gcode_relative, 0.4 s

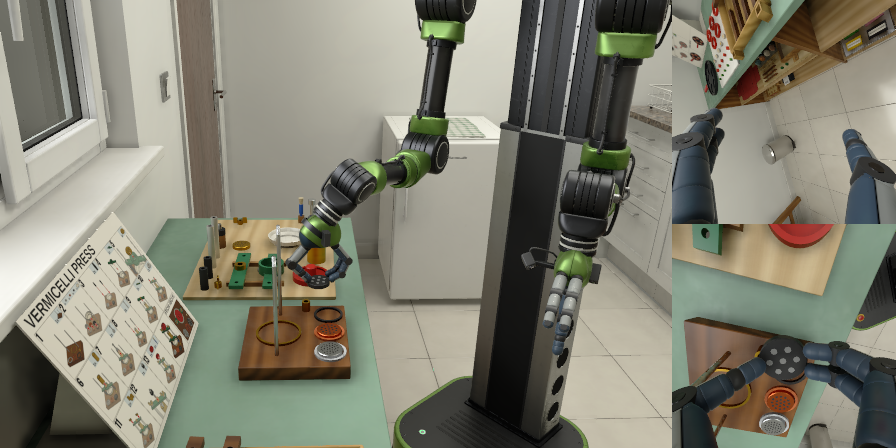R 543 -150 88, 2 -2 -100, -93 37 -2, 36, tips 0 -26 129, 12 27 131, -12 27 131. L 473 364 168, 67 24 -70, -66 -24 -71, 126, tips 0 75 145, 12 -74 147, -12 -74 147. Base. Camera 1292 731 683, -62 -69 -37, -74 67 1

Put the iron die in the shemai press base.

T1 G91 G1 X9.8 Y31.5 Z-29.0 A0.0 B0.0 C3.1 S21.4
T2 G91 G1 X0.0 Y0.3 Z-0.1
